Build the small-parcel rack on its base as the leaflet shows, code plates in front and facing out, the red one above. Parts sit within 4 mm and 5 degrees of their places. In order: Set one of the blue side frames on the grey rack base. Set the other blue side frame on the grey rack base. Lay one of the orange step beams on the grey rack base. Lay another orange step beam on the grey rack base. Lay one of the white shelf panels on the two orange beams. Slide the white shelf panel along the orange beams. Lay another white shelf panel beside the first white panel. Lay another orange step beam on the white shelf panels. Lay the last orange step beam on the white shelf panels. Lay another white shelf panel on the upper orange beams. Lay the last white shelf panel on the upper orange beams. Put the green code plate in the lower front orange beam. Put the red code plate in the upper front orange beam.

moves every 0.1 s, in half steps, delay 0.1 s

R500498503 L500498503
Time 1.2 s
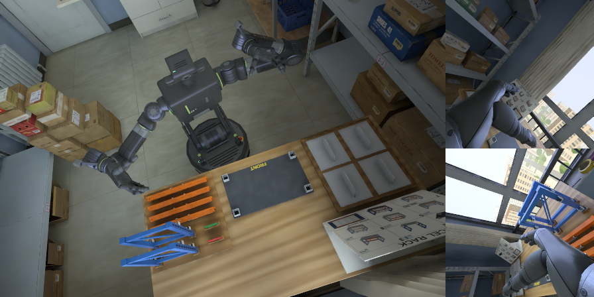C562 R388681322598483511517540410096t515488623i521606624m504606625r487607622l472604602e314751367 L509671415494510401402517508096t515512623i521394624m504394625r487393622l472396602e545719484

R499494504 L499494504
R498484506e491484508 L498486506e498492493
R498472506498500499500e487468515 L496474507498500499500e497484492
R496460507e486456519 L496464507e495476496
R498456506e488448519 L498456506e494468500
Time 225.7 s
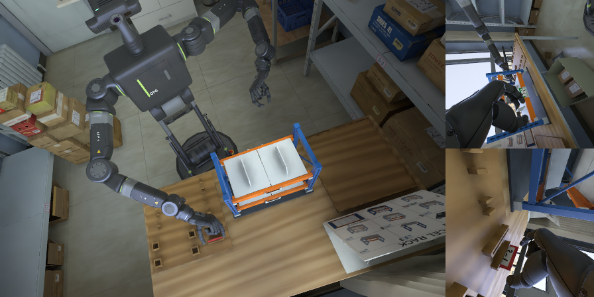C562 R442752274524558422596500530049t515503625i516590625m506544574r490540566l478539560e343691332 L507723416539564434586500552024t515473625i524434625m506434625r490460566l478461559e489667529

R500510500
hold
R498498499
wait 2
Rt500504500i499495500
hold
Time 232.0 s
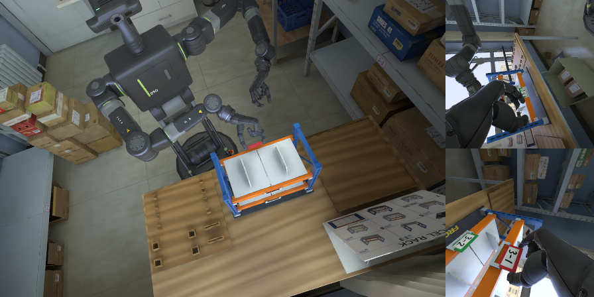C562 R493704355523557422596501529039t516508625i515581626m506544570r490541562l479540557e390677347 L507723416539564434586500552024t515473625i524434625m506434625r490460566l478461559e489667529

R497504500
R497510500
R496514502
R496512502
R497506500
hold
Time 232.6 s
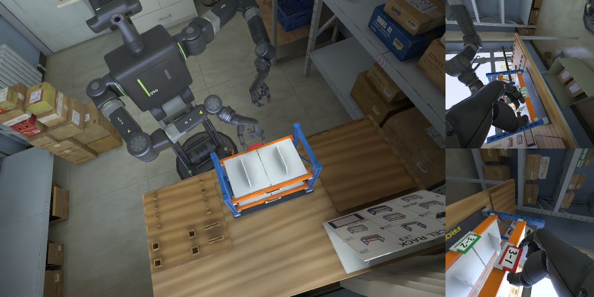C562 R493707356523557422596501529039t516508625i515581626m506544570r490541562l479540557e390678347 L507723416539564434586500552024t515473625i524434625m506434625r490460566l478461559e489667529

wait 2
Rt500501500i500499500
Rt500499500i500499500
Ri500501500
Rt500498500i500502500
Rt500497500i500503500
Rt500497500i500503500
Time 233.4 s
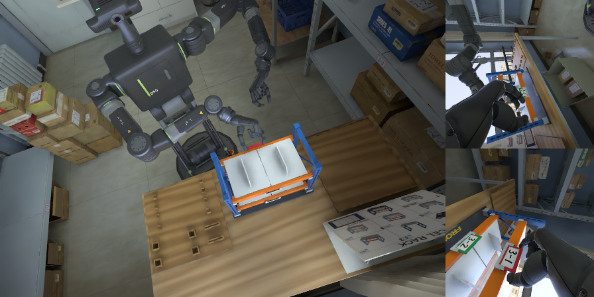C562 R493707356523557422596501529041t516507625i515582626m506544570r490541562l479540557e390679347 L507723416539564434586500552024t515473625i524434625m506434625r490460566l478461559e489667529

Rt500496500i500507500m500500502r500500501l500500501
Rt500498500m500500503r500500502l500500502
Rt499499500
Rm500500502r500500502
Rl500500501
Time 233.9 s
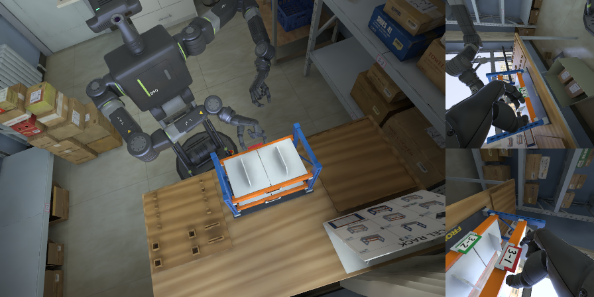C562 R493707356523557422596501529049t515503625i515590626m506544573r490541564l478539558e390678347 L507723416539564434586500552024t515473625i524434625m506434625r490460566l478461559e489667529

hold
R497498503r500499501
R494494510
R489490525
R483486538
R469484545
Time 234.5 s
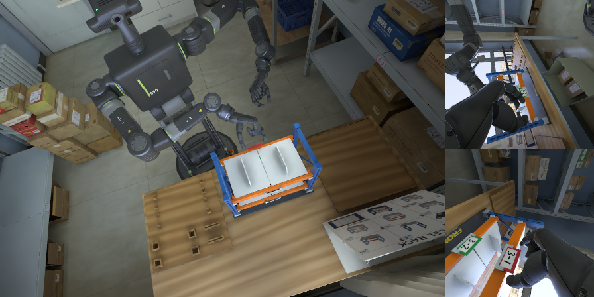C562 R492706359523557422596501529049t515503625i515590626m506543574r490540566l478539559e391678347 L507723416539564434586500552024t515473625i524434625m506434625r490460566l478461559e489667529

R448484545e495492496
R426484539e482490484
R407486533
R397490529
R397488527
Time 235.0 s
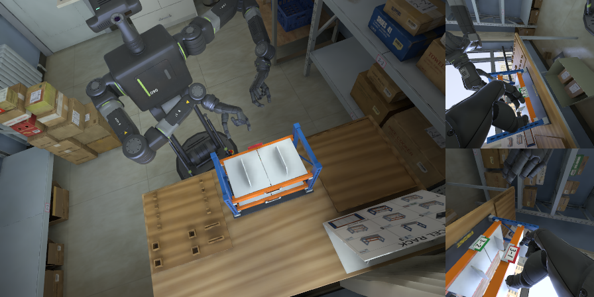C562 R475702370524557422595500530049t515503625i515590626m506543574r490540566l478539559e387677344 L507723416539564434586500552024t515473625i524434625m506434625r490460566l478461559e490667529

R412490521
R436494516499502502500
R464496508
R485498502
hold
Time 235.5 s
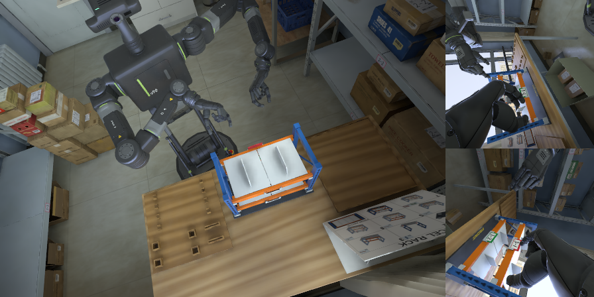C562 R459701375524557421596501529049t515503625i515590626m506543574r490540566l478539559e381678340 L507723416539564434586500552024t515473625i524434625m506434625r490460566l478461559e490667529

hold
hold
hold
hold
hold
